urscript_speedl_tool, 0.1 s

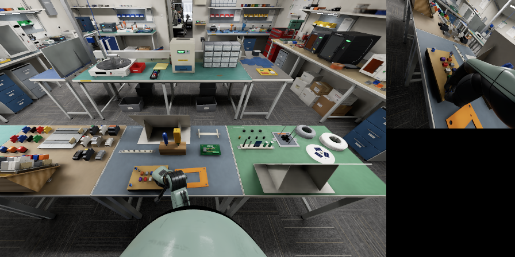R -179 749 298, -4 100 1, -72 -4 70, 8, tips 18 42 149, 31 67 150, 8 71 150, -14 52 68. Base. Head 0 45. Camera 811, 0 71 71, 100 0 0

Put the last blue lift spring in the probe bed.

speedl(in_tool([0.000, 0.000, 0.000, 0.00, 0.00, 0.00]), a=5)
rq_move(223)
set_thumb([0.000, -0.045, -0.001])
set_index([-0.001, 0.050, -0.001])
set_middle([0.000, 0.042, 0.000])
set_ring([0.000, 0.000, 0.000])
set_base([0.000, 0.000, 0.00])
set_head([0.00, 0.00])
